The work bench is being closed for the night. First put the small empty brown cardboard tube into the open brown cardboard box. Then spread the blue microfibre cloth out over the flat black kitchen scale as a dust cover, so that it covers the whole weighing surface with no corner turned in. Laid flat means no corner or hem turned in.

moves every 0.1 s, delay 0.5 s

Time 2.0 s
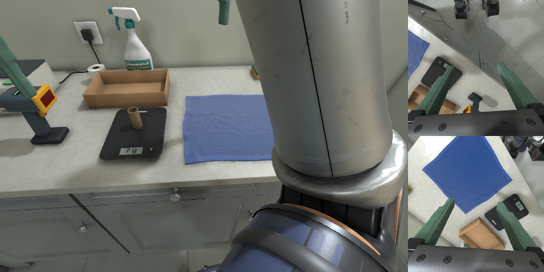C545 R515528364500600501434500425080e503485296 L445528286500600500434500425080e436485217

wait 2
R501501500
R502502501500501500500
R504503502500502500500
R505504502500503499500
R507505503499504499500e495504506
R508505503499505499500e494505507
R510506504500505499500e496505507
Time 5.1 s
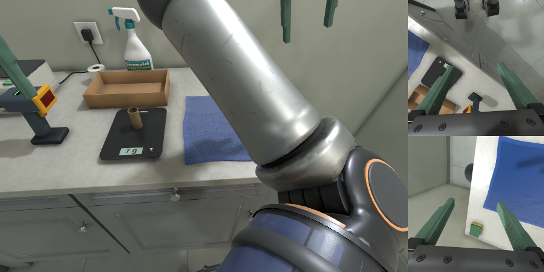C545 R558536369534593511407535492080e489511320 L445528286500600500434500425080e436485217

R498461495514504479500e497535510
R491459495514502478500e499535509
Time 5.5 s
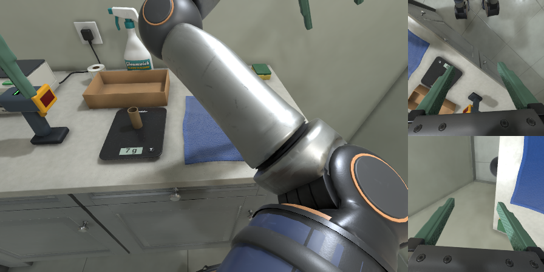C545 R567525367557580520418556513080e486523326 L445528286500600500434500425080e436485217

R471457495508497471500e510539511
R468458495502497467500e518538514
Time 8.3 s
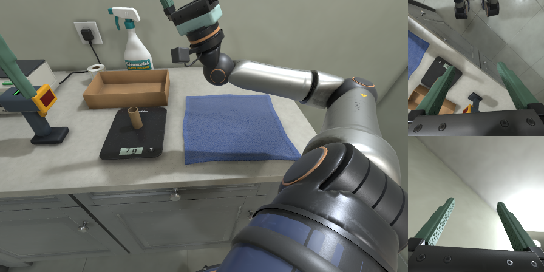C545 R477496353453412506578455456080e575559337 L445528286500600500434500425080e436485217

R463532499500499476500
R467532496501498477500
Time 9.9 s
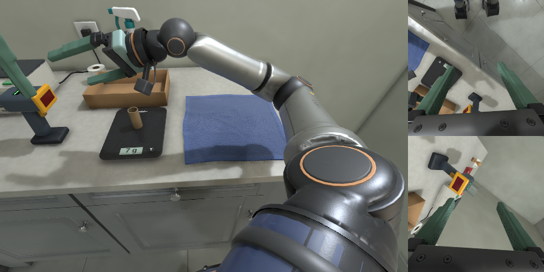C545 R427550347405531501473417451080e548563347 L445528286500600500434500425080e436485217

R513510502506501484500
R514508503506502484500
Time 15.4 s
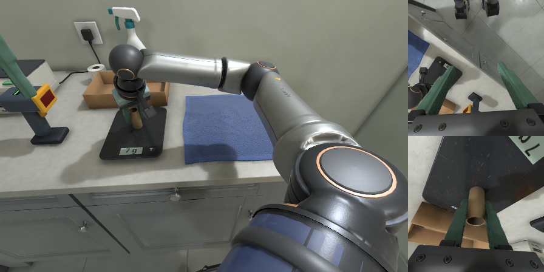C545 R445597366475591534419500442028e529556350 L445528286500600500434500425080e436485217

R501473531
R502485543500501500500
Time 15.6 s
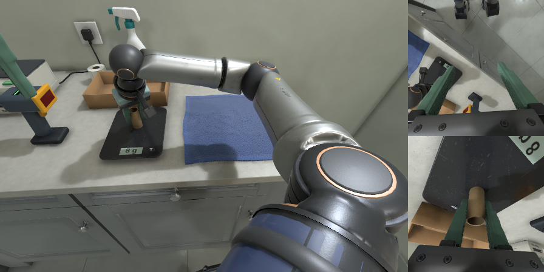C545 R445596366475591534419500442028e529556350 L445528286500600500434500425080e436485217

R502495550
R501501552501502500500
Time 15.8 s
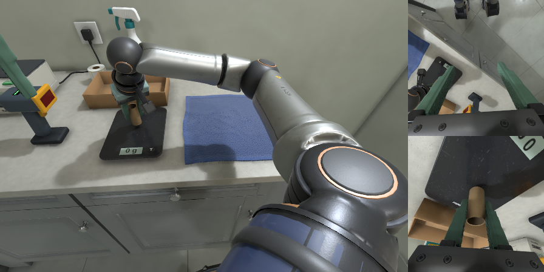C545 R445592366475591534418500442028e529554350 L445528286500600500434500425080e436485217

R501502553
R501502551501501500500
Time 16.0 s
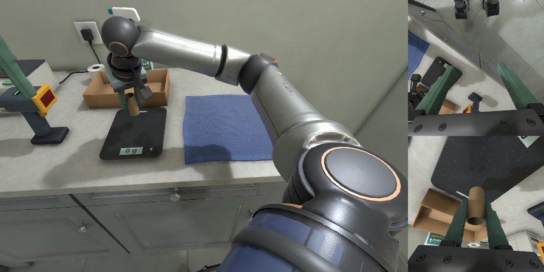C545 R445584369476591534418500442028e527551350 L445528286500600500434500425080e436485217

R502501549501501501500
R501501542
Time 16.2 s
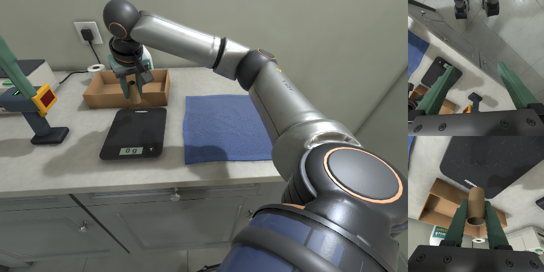C545 R445580378476591534418500443028e526549350 L445528286500600500434500425080e436485217

R501502528501501500500
R500501516
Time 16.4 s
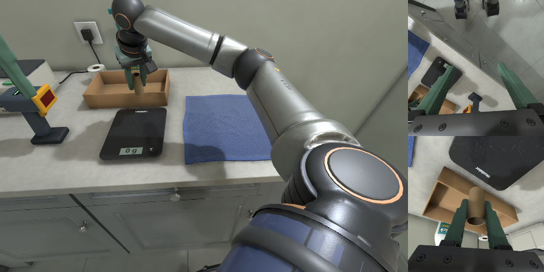C545 R445580389477591534417500444028e524549349 L445528286500600500434500425080e436485217

R500500506
hold
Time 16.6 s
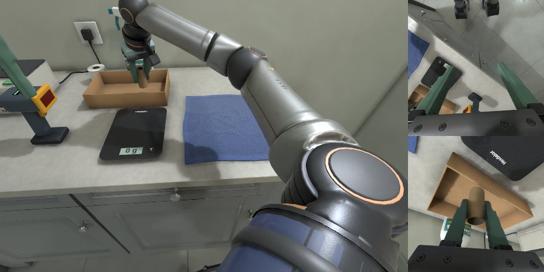C545 R446581400477591534417500445028e520548349 L445528286500600500434500425080e436485217

R500500500
hold
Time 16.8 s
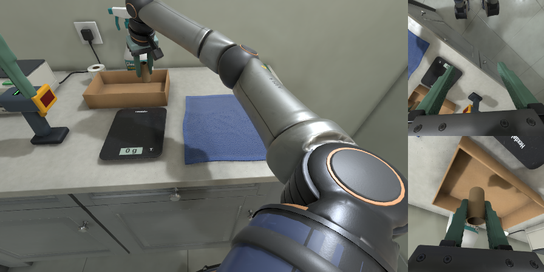C545 R446581409477591535416499445028e515546347 L445528286500600500434500425080e436485217

R500503500
R500509500
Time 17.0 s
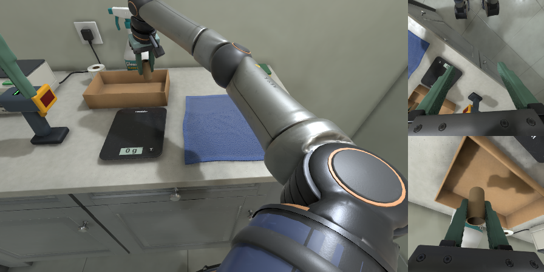C545 R446581413477591535416500445028e512545347 L445528286500600500434500425080e436485217

R500519500
R500529500
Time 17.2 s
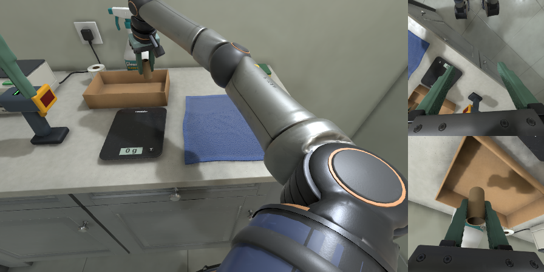C545 R446581413477591535416500446028e512545346 L445528286500600500434500425080e436485217

R500532500
R500530500
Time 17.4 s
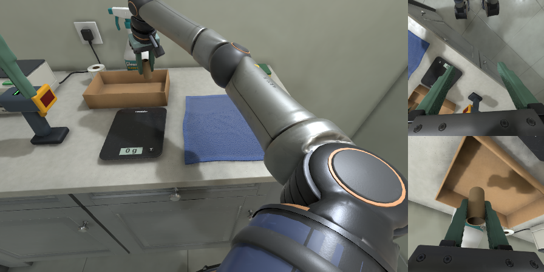C545 R446581413477591536416500446028e512545347 L445528286500600500434500425080e436485217

R500524500
R500517501e503504500
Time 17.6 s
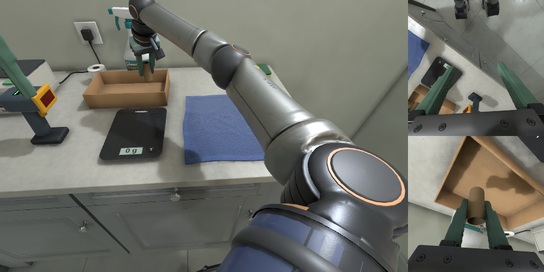C545 R446584413477591536416500446028e512546347 L445528286500600500434500425080e436485217

R500510500
R500503500
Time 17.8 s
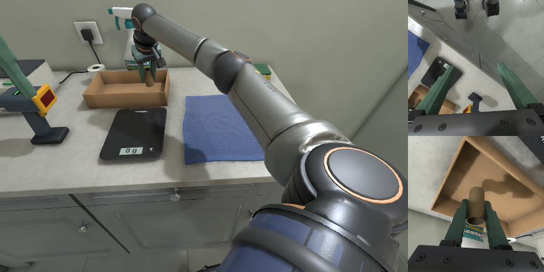C545 R446591413477591535416500446028e513549347 L445528286500600500434500425080e436485217

hold
hold
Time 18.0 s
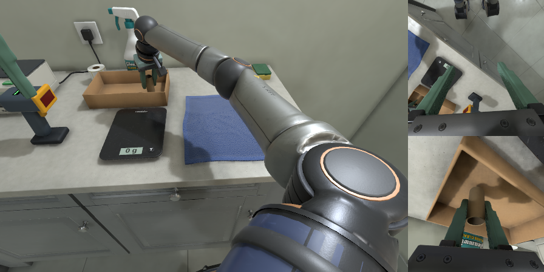C545 R446597413477591535416500446028e514553347 L445528286500600500434500425080e436485217

Le495502501
Le487506504
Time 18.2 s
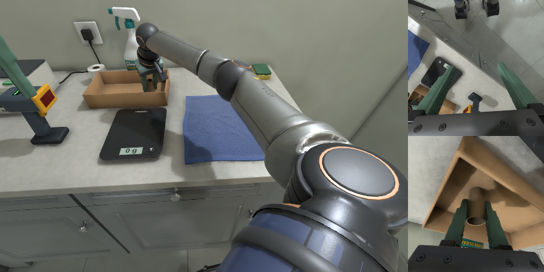C545 R446600414477591536416500446028e515554347 L445528286500600500434500425080e436485217

Le482510506
Le481512507
L500501500e481513508
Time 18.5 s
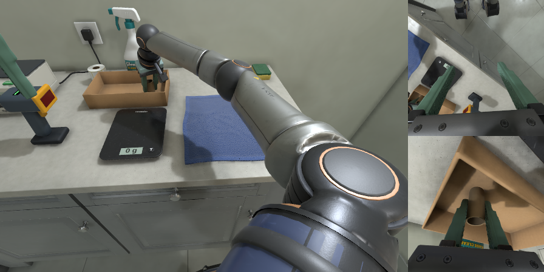C545 R446600414477591536416500446028e515554348 L445528286500600500434500425080e436485217

Le482514510
Le484515511
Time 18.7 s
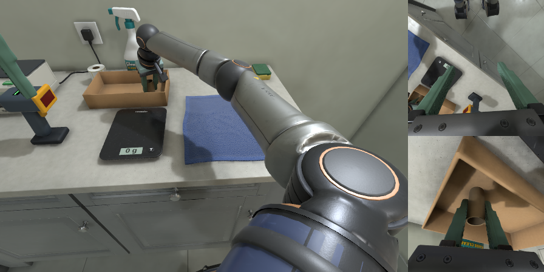C545 R446600414477591536416500446028e515554347 L445528286500600500434500425080e435485218

R500501500500500500514 L501502502500501500460e488513510
L505507506502503500460e493508507
